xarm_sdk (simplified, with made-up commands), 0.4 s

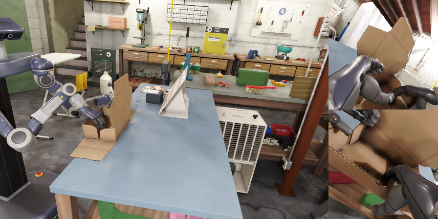R 519 63 16, 4 1 -100, 98 18 4, 75, tips 15 2 124, 21 92 125, 4 91 125, -12 92 122, -28 93 108. L 554 210 100, 4 -99 -12, -94 0 -34, 64, tips 16 -8 124, 21 -86 126, 4 -86 125, -12 -87 122, -26 -90 109. Base. Camera 1120 -826 575, -23 90 -38, 96 28 7
right.set_servo_cartesian([519.3, 63.0, 15.8, 177.7, 0.0, 100.3])
right.set_gripper_position(664)
right.move_thumb(15.3, 1.5, 124.4)
right.move_index(21.0, 91.9, 125.3)
right.move_middle(4.2, 91.1, 125.4)
right.move_ring(-12.3, 92.2, 121.9)
right.move_little(-28.1, 93.2, 107.6)
left.set_servo_cartesian([554.1, 209.7, 100.2, -109.5, -68.6, -159.2])
left.set_gripper_position(565)
left.move_thumb(16.0, -7.6, 124.4)
left.move_index(21.3, -86.3, 125.7)
left.move_middle(3.9, -86.5, 125.4)
left.move_ring(-12.5, -86.9, 121.8)
left.move_little(-25.9, -89.8, 108.8)
base.move(0.0, 0.0, 0.0)

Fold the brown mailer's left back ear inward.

right.set_servo_cartesian([517.6, 62.2, 5.2, 179.9, 0.1, 100.5])
right.set_gripper_position(660)
right.move_thumb(15.4, 1.3, 124.4)
right.move_index(21.0, 91.8, 125.3)
right.move_middle(4.1, 90.1, 126.4)
right.move_ring(-12.3, 92.4, 121.9)
left.set_servo_cartesian([555.0, 197.0, 85.5, -109.8, -66.5, -159.5])
left.set_gripper_position(573)
left.move_thumb(13.4, -6.3, 124.7)
left.move_index(21.3, -86.5, 125.7)
left.move_middle(3.9, -86.7, 125.4)
left.move_ring(-12.6, -86.9, 121.8)
left.move_little(-30.9, -86.1, 109.5)
base.move(0.1, 0.0, 0.0)
